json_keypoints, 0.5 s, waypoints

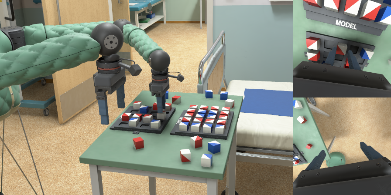R 847 -374 270, 0 0 -100, 0 -100 0, 110. L 826 172 61, 0 -1 -100, -1 -100 1, 36. Camera 1277 -1334 695, -30 89 -35, 95 30 -5
{"right": {"points": [846.8, -373.7, 389.6, 846.7, -308.7, 269.6, 846.6, -438.7, 269.6]}, "left": {"points": [825.4, 172.8, 180.6, 825.8, 143.9, 60.9, 826.2, 199.8, 60.4]}}

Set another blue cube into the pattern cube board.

{"right": {"points": [847.3, -374.0, 389.1, 847.0, -308.9, 269.1, 847.0, -438.9, 269.1]}, "left": {"points": [954.5, 51.8, 191.1, 962.3, 11.0, 73.8, 991.4, 70.1, 73.7]}}
